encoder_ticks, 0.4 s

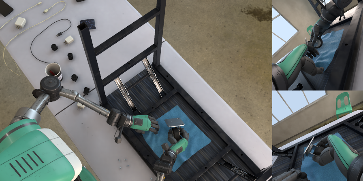R joints 45 40 -39 101 26 -36 98, 673 -110 815, 41 78 -48, 88 -47 0, 32, tips 14 22 124, 18 69 125, 2 69 125, -14 68 121, -25 63 109. L joints 79 38 -81 107 34 -40 42, 574 -30 782, 26 -22 -94, -70 62 -34, 49, tips 15 -15 125, 21 -79 125, 4 -79 125, -13 -80 121, -28 -82 109. Torso joints 145. Camera 247 -386 2340, 24 33 -91, 79 -61 -2
2563,2505,1609,3192,2339,1643,3159,32,14,22,124,18,69,125,2,69,125,-14,68,121,-25,63,109,2951,2486,1125,3265,2437,1589,2529,49,15,-15,125,21,-79,125,4,-79,125,-13,-80,121,-28,-82,109,145

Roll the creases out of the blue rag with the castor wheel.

2632,2524,1577,3071,2476,1737,3068,17,18,69,102,20,41,114,4,54,119,-13,61,120,-27,64,109,2945,2485,1124,3261,2429,1595,2532,55,16,-9,124,21,-80,125,4,-80,125,-13,-80,121,-28,-82,109,145
